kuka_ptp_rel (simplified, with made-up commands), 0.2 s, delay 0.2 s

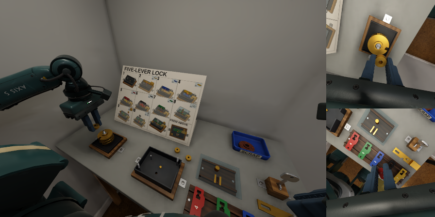R joints 118 55 -77 143 -60 90 -136, 253 -148 174, 14 14 -98, 74 -67 1, 12. L joints 81 97 -61 129 -76 105 131, 281 394 116, -1 0 -100, -99 -13 1, 23. Torso joints 315. Base. Head 24 34. Camera 110 36 401, 75 34 -57, 41 -91 0

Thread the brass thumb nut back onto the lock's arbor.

R: GRIP(0.4)
L: PTP_REL {A1 -1.55, A2 0.28, A3 -0.84, A4 0.64, A5 -1.29, A6 -1.98, A7 8.44}
L: GRIP(0.4)
